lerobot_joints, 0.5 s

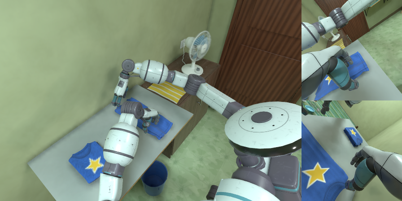R joints 121 28 -67 59 -76 83 108, 937 -126 121, 21 -2 -98, -15 99 -5, 66, tips 21 15 153, 30 101 154, 6 101 154. L joints 113 33 -63 108 99 -78 -23, 641 -46 124, 1 0 -100, 10 100 0, 67, tips 22 -14 153, 30 -101 154, 6 -101 154. Torso joints 287. Camera 267 518 970, 40 -61 -69, -84 -54 0
{"right_j1.pos": 121.1, "right_j2.pos": 28.0, "right_j3.pos": -67.4, "right_j4.pos": 59.5, "right_j5.pos": -76.3, "right_j6.pos": 82.9, "right_j7.pos": 108.0, "right_grip.pos": 55, "right_thumb_x.pos": 21.2, "right_thumb_y.pos": 15.0, "right_thumb_z.pos": 153.0, "right_index_x.pos": 29.8, "right_index_y.pos": 101.4, "right_index_z.pos": 154.3, "right_middle_x.pos": 6.1, "right_middle_y.pos": 101.4, "right_middle_z.pos": 154.4, "left_j1.pos": 112.5, "left_j2.pos": 33.1, "left_j3.pos": -63.0, "left_j4.pos": 108.3, "left_j5.pos": 99.3, "left_j6.pos": -77.7, "left_j7.pos": -22.9, "left_grip.pos": 56, "left_thumb_x.pos": 21.6, "left_thumb_y.pos": -14.3, "left_thumb_z.pos": 153.3, "left_index_x.pos": 30.0, "left_index_y.pos": -101.5, "left_index_z.pos": 154.5, "left_middle_x.pos": 5.6, "left_middle_y.pos": -101.2, "left_middle_z.pos": 154.4, "t1.pos": 287.2}

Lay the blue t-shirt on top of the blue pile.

{"right_j1.pos": 121.5, "right_j2.pos": 30.8, "right_j3.pos": -68.9, "right_j4.pos": 63.7, "right_j5.pos": -78.1, "right_j6.pos": 81.6, "right_j7.pos": 88.2, "right_grip.pos": 56, "right_thumb_x.pos": 21.2, "right_thumb_y.pos": 15.1, "right_thumb_z.pos": 153.0, "right_index_x.pos": 29.5, "right_index_y.pos": 101.7, "right_index_z.pos": 154.0, "right_middle_x.pos": 6.2, "right_middle_y.pos": 101.4, "right_middle_z.pos": 154.3, "left_j1.pos": 112.6, "left_j2.pos": 33.0, "left_j3.pos": -62.9, "left_j4.pos": 108.3, "left_j5.pos": 99.3, "left_j6.pos": -77.8, "left_j7.pos": -22.8, "left_grip.pos": 56, "left_thumb_x.pos": 21.5, "left_thumb_y.pos": -13.8, "left_thumb_z.pos": 153.2, "left_index_x.pos": 29.2, "left_index_y.pos": -102.3, "left_index_z.pos": 154.2, "left_middle_x.pos": 5.6, "left_middle_y.pos": -101.4, "left_middle_z.pos": 155.2, "t1.pos": 286.2}
